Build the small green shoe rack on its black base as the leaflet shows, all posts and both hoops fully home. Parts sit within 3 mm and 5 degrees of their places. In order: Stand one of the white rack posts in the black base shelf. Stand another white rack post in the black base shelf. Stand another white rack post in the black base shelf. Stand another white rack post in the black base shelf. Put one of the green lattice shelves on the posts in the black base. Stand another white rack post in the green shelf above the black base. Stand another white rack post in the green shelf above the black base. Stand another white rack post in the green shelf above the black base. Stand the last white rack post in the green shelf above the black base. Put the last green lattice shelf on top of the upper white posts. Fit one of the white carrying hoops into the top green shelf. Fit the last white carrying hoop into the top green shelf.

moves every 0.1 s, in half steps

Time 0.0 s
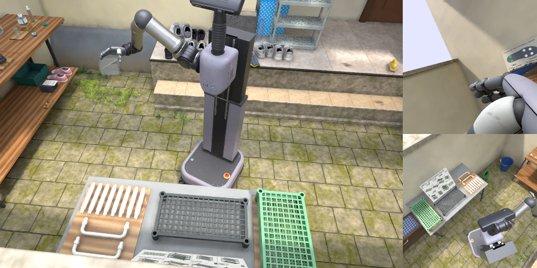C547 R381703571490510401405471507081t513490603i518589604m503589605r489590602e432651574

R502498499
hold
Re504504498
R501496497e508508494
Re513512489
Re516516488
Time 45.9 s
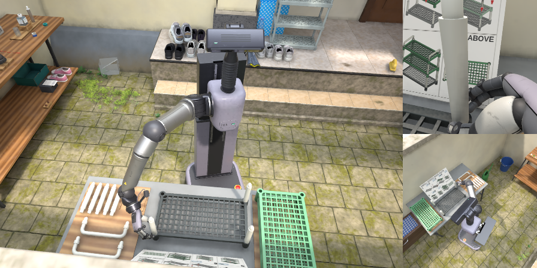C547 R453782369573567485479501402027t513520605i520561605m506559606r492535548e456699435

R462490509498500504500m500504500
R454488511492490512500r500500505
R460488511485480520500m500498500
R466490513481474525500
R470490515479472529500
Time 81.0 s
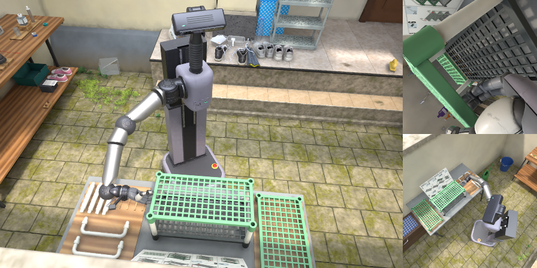C547 R456746391585447497553585498033t513517604i519562606m506562605r492534555e419719463

R472512504500508500500
R463508503497512501500
R455504505494512505500
R461500505484506510500
R474498502474496517500
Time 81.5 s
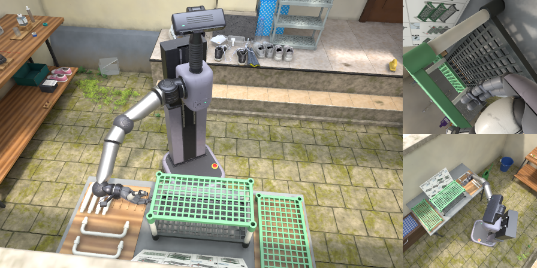C547 R448748391586450494549586490033t513517604i519562606m506562605r492534555e416720465

R487496500468490524500
R493496502465486525500
R492496504465486525500
R490496505463486524500
R489496507463486524500
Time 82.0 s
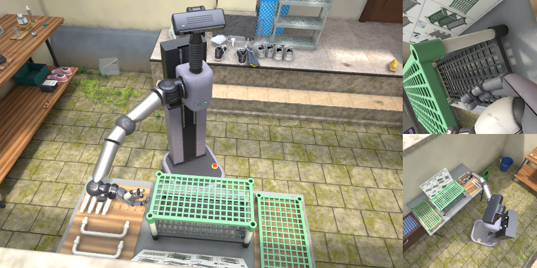C547 R446748392594468514535589470033t513517604i519562606m506562605r492534555e418719463

R489496509464484522500
R489498509464484522500
R487498509464484522500
R486498510464484522500
R484498512464484522500
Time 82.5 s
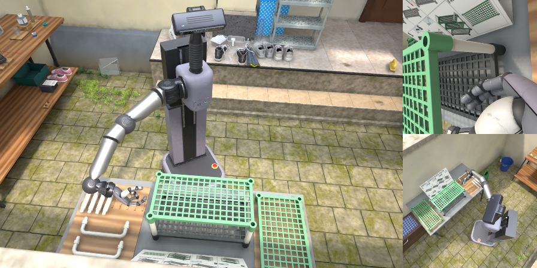C547 R442749394594491532525583450033t513517604i519562606m506562605r492534555e419717462

R484500512464484522500
R484500512464484522500
R484502512464482522500
R481502513464482522500
R479502512464482520500
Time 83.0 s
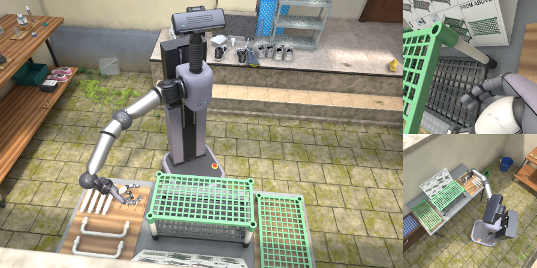C547 R438751397589517543520570431033t513517604i519562606m506562605r492534555e415713465

R479502512464482520500
R479504512464480520500
R480506511464480520500
R478506510464480520500
R476506511464480520500
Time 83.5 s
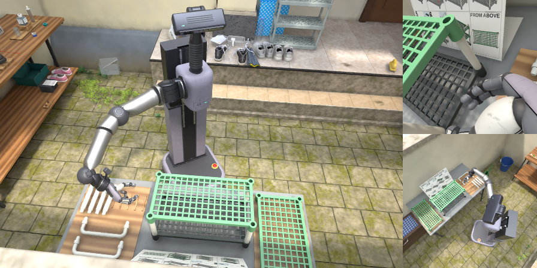C547 R432753399577543547522552417033t513517604i519562606m506562605r492534555e411711469

R476508511464480520500
R476510511466480521500
R476510509466478521500
R474510509465478519500
R472512508465478519500
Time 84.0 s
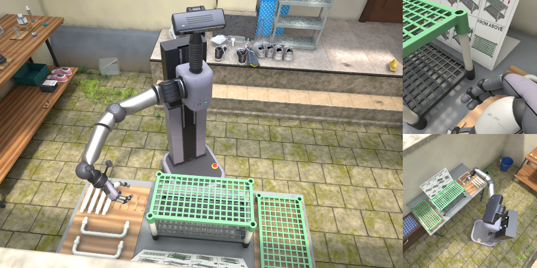C547 R426756401563564544528534410033t513517604i519562606m506562605r492534555e407711474

R472514508465478519500
R472514508467478519500
R472514508467476519500
R472514508467476519500
R473516506465476519500
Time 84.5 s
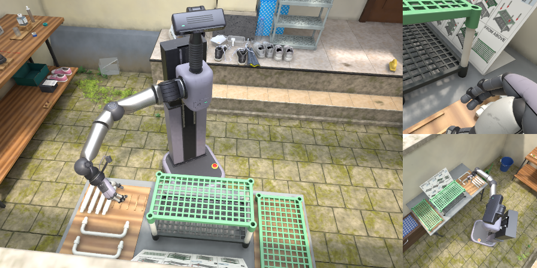C547 R418761402543584533542514410033t513517604i519562606m506562605r492534555e403714479

R473516506467476519500
R471516506467476519500
R472516504467476519500
R472516504467476519500
R474518504467474519500
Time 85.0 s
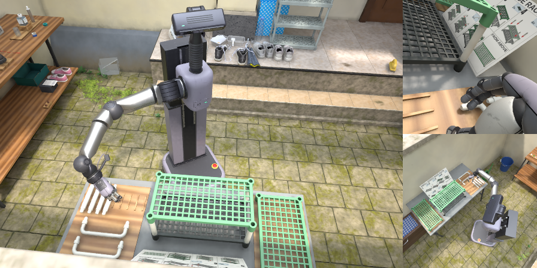C547 R411765402525595516558499418033t513517604i519562606m506562605r492534555e400717484

R474518504467474519500
R474518502467474519500
R474518502469474520500
R475518501469474520500
R477518501469474518500e494504513
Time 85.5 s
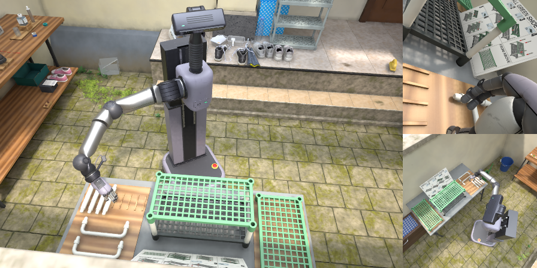C547 R404770402510599495574490434033t513517604i519562606m506562605r492534555e398720488

R477518501469474518500
R479518502469474520500
R479516502469474520500
R481514500469472520500
R483514501469472520500
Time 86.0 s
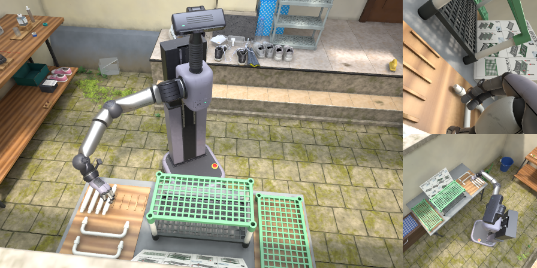C547 R399774401499596473588488453033t513517604i519562606m506562605r492534555e397722492

R483514501469472520500
R485512502469474520500
R487512502471474520500
R491510501471472520500
R493508502471472520500
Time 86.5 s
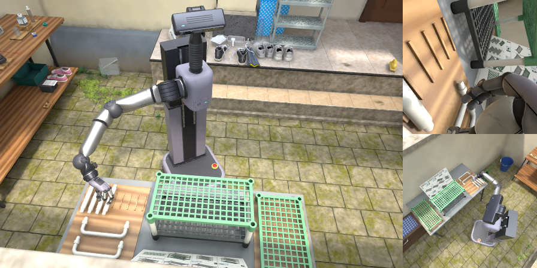C547 R395776400493586450597493475033t513517604i519562606m506562605r492534555e396725495

R495506503471472518500
R497504503471474518500
R499502502479482512500
hold
hold
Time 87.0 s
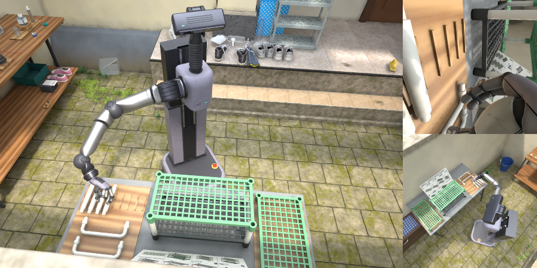C547 R395777400493577436600500490033t513517604i519562606m506562605r492534555e396728497

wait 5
R503500499
hold
hold
hold
R497520503500502500500i501498499
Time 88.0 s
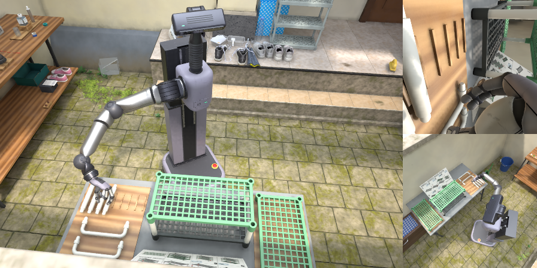C547 R395777400493577436600500490033t513517604i519562606m506562605r492534555e396728497

R494542505500506500500t500505499i500495499m500497499
R492554504t500502500i500498500m500498500
R495550503500506500500t500506499i500497499m500496499
R499540502t500498500i500501500m499500500
R506534502t500499500
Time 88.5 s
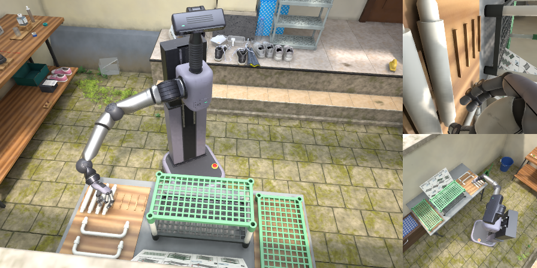C547 R393787400491577437599500486025t513521604i520558605m505559605r492534555e397730495

R508528500t500498501
R510524501
R508516500m501500500
hold
Rt500498500
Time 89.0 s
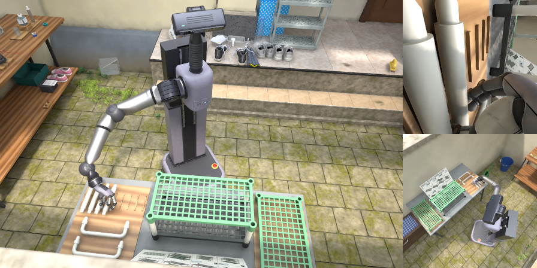C547 R395792400491577436599500486028t512520605i519559605m505560605r492534555e398731494

R501502503
Ri501502500
Rt501504500i501498500m500496500
Ri501497500
Rt500505500m500496500
Rt500504500i501497500m500495500
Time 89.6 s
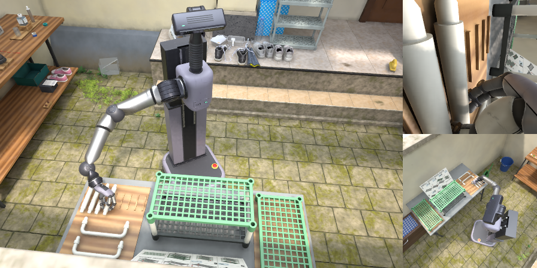C547 R395792400491577436599500486022t513522604i519557605m506557605r492534555e398731494

Rt500504500i501496500
Rt500499500m499500500
Ri500496500
Ri500495500m500501500
hold
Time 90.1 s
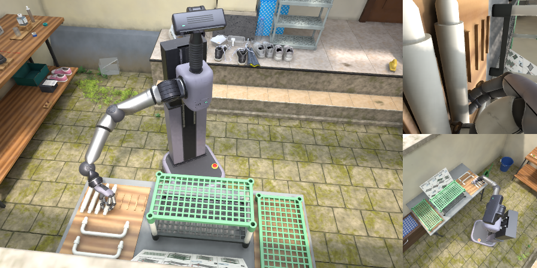C547 R395792400491577436599500486020t512523605i519555606m505556605r492534555e398731494

Ri501494500
Rt500504499i500498499m500498499
Rt501508498i500496498m500496498r500500499
R499500504t501513497i500494498m500495498r500500497
R499482504t501511497i500493498
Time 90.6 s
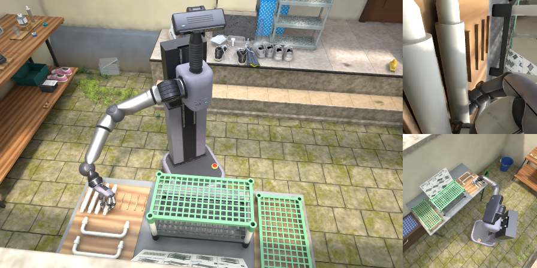C547 R395792400491577436599500486017t513525604i519554605m506554604r492534554e398731494

R501460503502500501500
R507436498507504492500t501508498i499494498r500500498
R514420494512510483500t501506499m499497500r500500498
R529410488516516474500r500500498
R543404482518518468500i499495499r500500498
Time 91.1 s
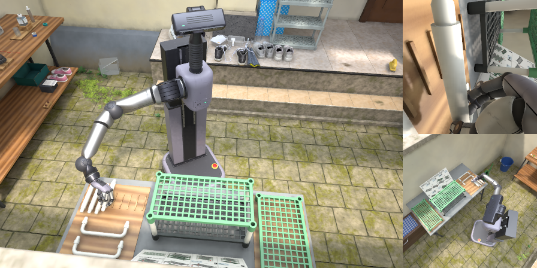C547 R397779399495581442598492481017t512524604i520553605m505553605r492534551e396727496

R560400475519520466500m500498499r500500498
R572402470521520467500
R581404467521520467500
R588408466521520467500r500501499
R592410466519520466500
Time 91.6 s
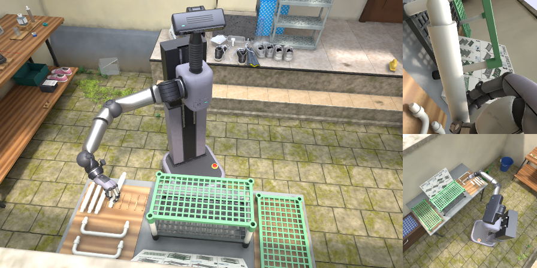C547 R412758393509589455589473463017t512524604i520554606m505553604r492534549e397722492

R597416465519520466500
R601420464519520466500
R605424465521518467500t502508498r499501499
R607426466520518469500
R609430467518520468500
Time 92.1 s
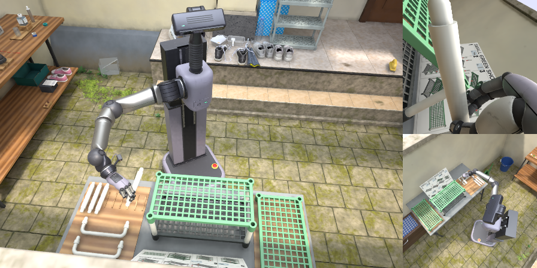C547 R435741385525591466573459446017t513524604i520554606m505553604r491536547e400716484

R611434467518520468500
R613438468518520468500
R614442468520520470500t501507498
R616446469520520470500
R618448471520520470500
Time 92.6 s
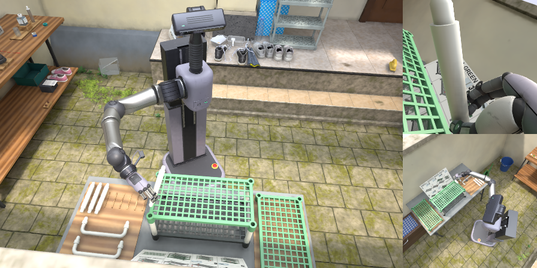C547 R460727378542587474553454429017t513524604i520554606m505553604r491536547e407708475

R620452472518520470500t501508498
R620456472518522470500t501509498i499494498
R621460473520522470500t501508498i499495498
R623464475520522470500t501509498
R625468476520522470500t502510497i499494498m500497499
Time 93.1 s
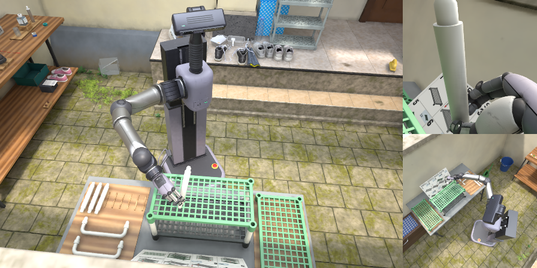C547 R487718371557580479530456415017t512524604i519554605m505553605r491536547e419698465

R627472476520522470500t502511497
R628474479521522471500i499493498m500496498
R628480479523524472500
R629486481523524474500
R629492481523526474500
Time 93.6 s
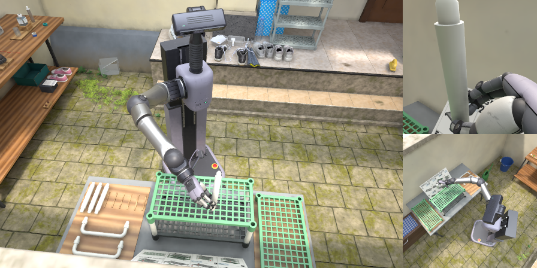C547 R516713366570569481506468406016t513525604i519554605m505553604r491536547e441684458

R629498483524526476500
R628508485525528479500
R626516486529528482500
R612528491529526486500
R594536493530524492500
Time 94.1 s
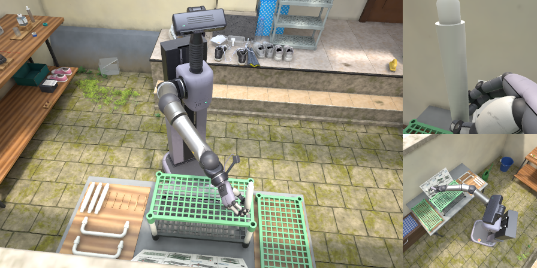C547 R544715362576562480483488402016t513525604i519554605m505553604r491536547e473682456

R561546498523518499500
R533546502516510503500t501510498m500497500
R510532503t501507498i500495499m500498500
R499514502503502503500
hold
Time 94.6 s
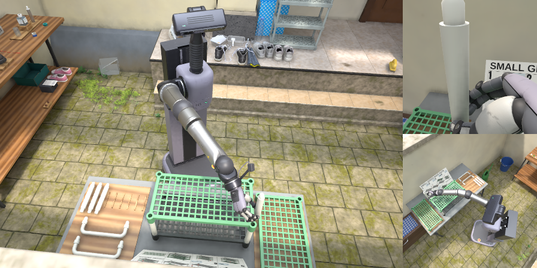C547 R552723362574564481475500403017t513525604i520554605m505553605r491536547e484689456

hold
hold
R499518502501502503500
R498538499503502503500
R498548499505502506500
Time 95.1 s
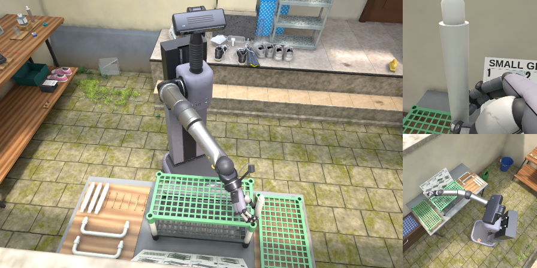C547 R551726362573566481474501403017t513524604i520554605m505553605r491536547e485691456

R498544499
R498534499
R499526502
R501520503
R501516503
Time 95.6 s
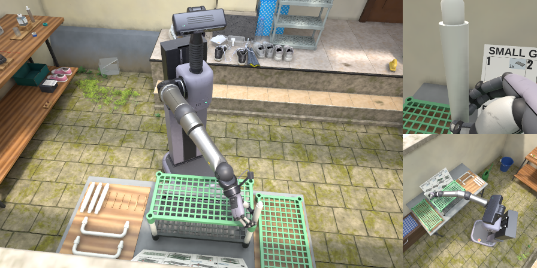C547 R551735361572567482474502403017t513524604i520554605m505553605r491536547e486694455

R501518503
R501518504
R501522504
R501522503
R501516503
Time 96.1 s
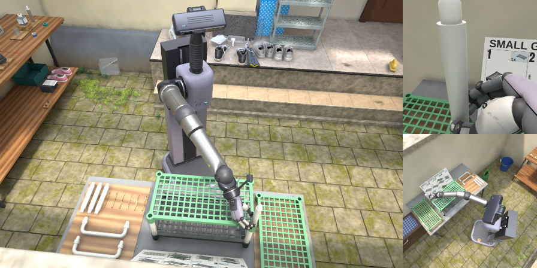C547 R551739361572567482474502403017t513524604i520554605m505553605r491536547e486696455

hold
R501502504501500503500
R501502503t501508498i499494498m500497498
Rt501510498i499493498m500496498
R501502503500500500500t501511497
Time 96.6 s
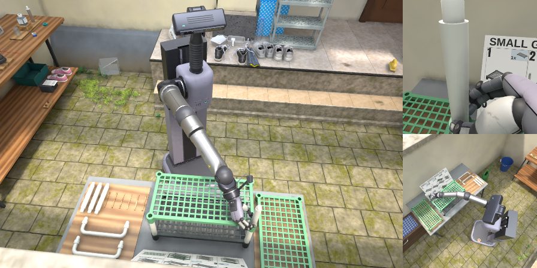C547 R551740361572567482474502403016t513525604i520554605m506553604r491536547e487697455

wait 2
R501502503500502500500t500508498i499495499m500497499
R501502503500504500500t500503500i500498500m500499500
Rt500499500i500501500m500501500
R501502503500504500500t500498500i500502500m500502500
R501500503500504500500t500497500i500503500m500503500
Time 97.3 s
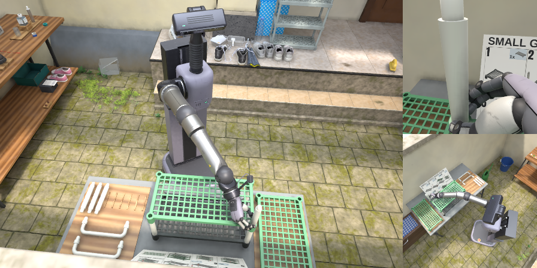C547 R551741361571567480472502404019t513523604i520555606m506554604r491536547e488696455

R497496503500504500500t500496500i500504500m500505500
R481494507t500494500i500506500m500508501r500499504
R459488512499502504500r501498505
R433482519490496512500r501498506
R415474524483490522500r500499504
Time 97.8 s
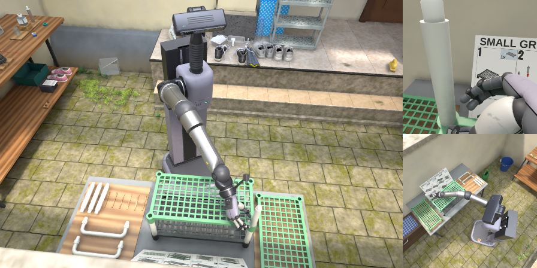C547 R545739362569569478471500404032t513517604i520562606m506562605r492534552e485688457

R404470527477486528500r500500503
R397468527475484532500r500500502
R393468528475484534500
R389468527475484534500e479436542
R385470527475484534500e483444541
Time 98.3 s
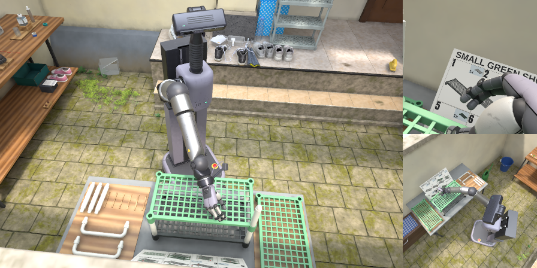C547 R521733367555579471485476404033t513517604i520562606m506562605r492534555e478671465

R382472529475484534500
R380476528475484534500
R379478527475484534500
R379484527475482534500
R378488529475482534500
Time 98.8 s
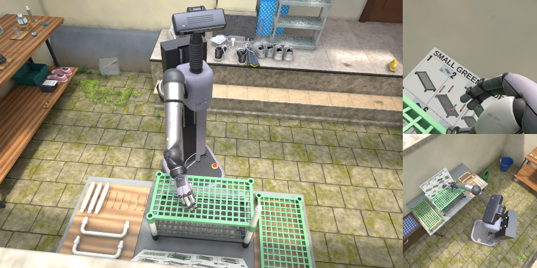C547 R494728373538584461506456410033t513517604i520562606m506562605r492534555e474662472

R375496531477482535500
R375502531477482535500
R375508531477480533500
R377514531477480533500
R377520531477480533500
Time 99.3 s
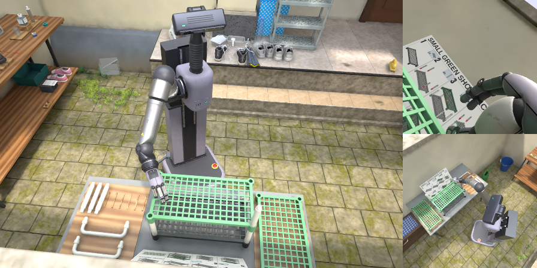C547 R468729378524584451529446421033t513517604i520562606m506562605r492534555e464660473

R377526531479480533500
R379534534479480533500
R381540534481480534500
R383548533482480532500
R385552534484478533500
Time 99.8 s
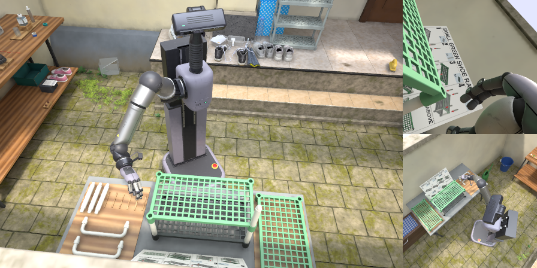C547 R438737386510579440557445438033t513517604i520562606m506562605r492534555e451665469

R387558534484478533500
R389564535486476533500
R393568534486476533500
R398572533487476534500
R401578534489476534500
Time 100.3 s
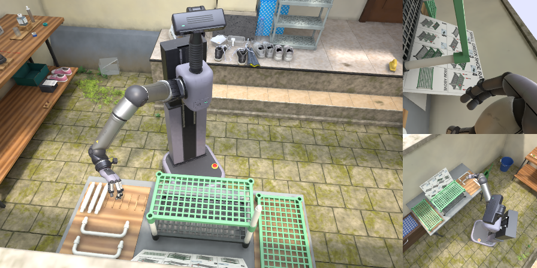C547 R413751392503573432579457457033t513517604i520562606m506562605r492534555e435679463

R404582533494476534500
R408582532496474534500
R417580531500474535500
R429574528503472537500
R442566524508474536500
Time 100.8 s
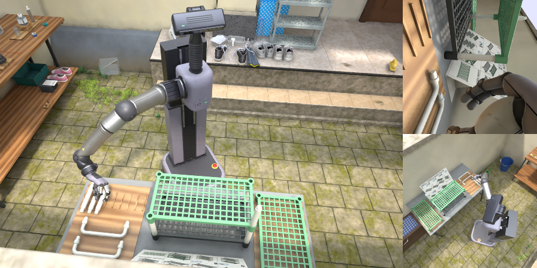C547 R393770399498572430595479476033t513517604i520562606m506562605r492534555e423698462

R459548517513474533500
R474532511515478532500
R488516505512484521500
hold
hold
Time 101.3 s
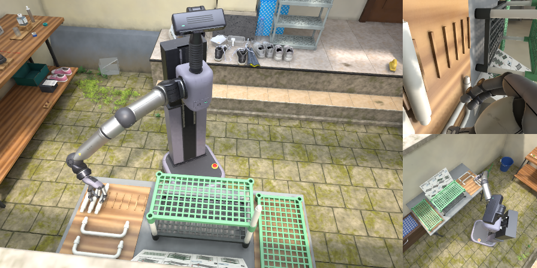C547 R386777402494577436599500490033t513517604i520562606m506562605r492534555e421706461

hold
R496520501499502502500t500502500i500498499m499498500
R492540500499504502500t500504500i499496499
R489552501t500502500i500499500
R491548501t500503500i500498500m500499500
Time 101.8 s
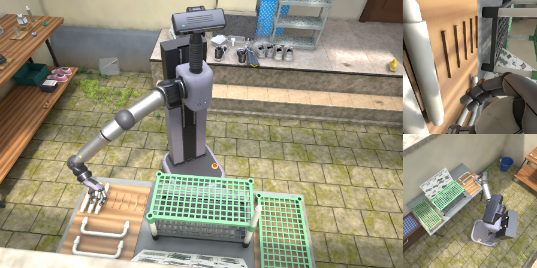C547 R385783401492577436599500488028t513519604i520559605m505561605r492534555e419711462

R497540501t500499500i500501500
R504532501
R508528500
R510522501500502500500
R506516502
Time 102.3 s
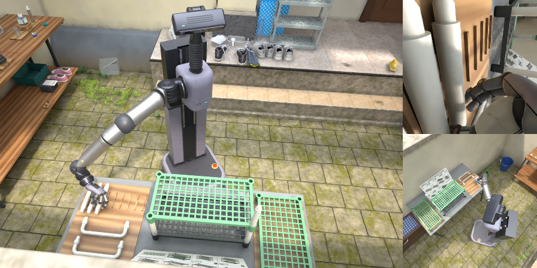C547 R385791401492576436599500488028t512520604i520560605m505560605r492534555e418717463

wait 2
Ri501501501
hold
Rt500503501i501498501m500497501
R501502503t500504500i501495500m500496500
Rm500495500
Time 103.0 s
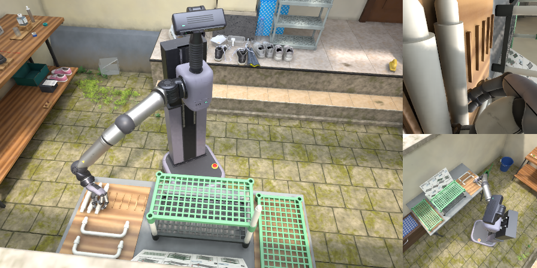C547 R386792401492576436599500487024t512521605i519558606m505558606r492534555e418717463

Rt500505500i501493500m500494500
hold
Rt500499500i501493500m500497500
Ri500491499m500500499
Rt500504499i500495499m500498499
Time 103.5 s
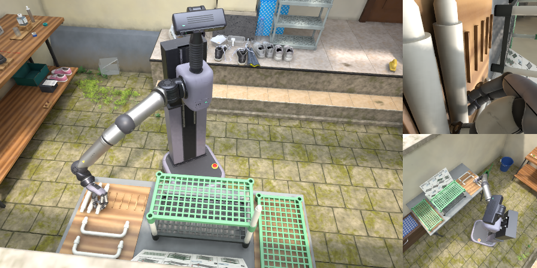C547 R386791401492576436599499487019t512522605i520554607m505553606r492534555e418717463

Rt501510498i500495498m500496499r500500499
Rt502515496i500495497m500494498r500500498
Rt502515496i500493498
Rr500500498
R501500504t502513497r500500498
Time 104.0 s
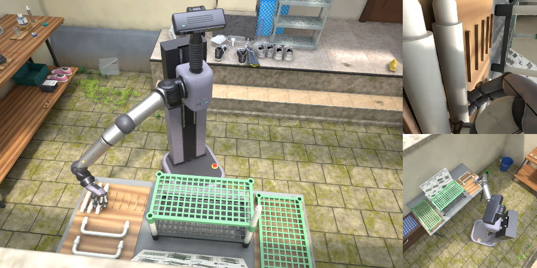C547 R386792401492576436599500487016t512524604i520553606m505552605r492534553e418717463

R501484504r500500498
R501462503500500500500
R504438499496508492500m500494498r500500498
R509422497493516483500t501509498i499494498m500496499r500500498
R520416489491524474500r500500498
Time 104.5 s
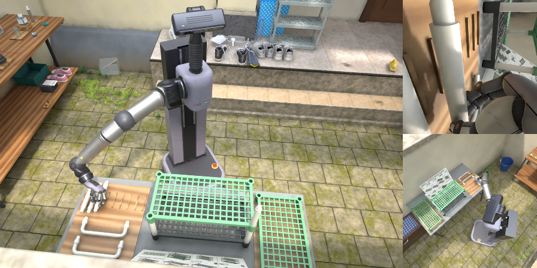C547 R386783401492576435598495483016t512524605i521553606m506552605r492534550e420709462

R531414482491526468500t501510497r500501498
R546414472492528466500e516430501
R561414466492528464500
R576414458496528465500
R589416456498528466500r500501499
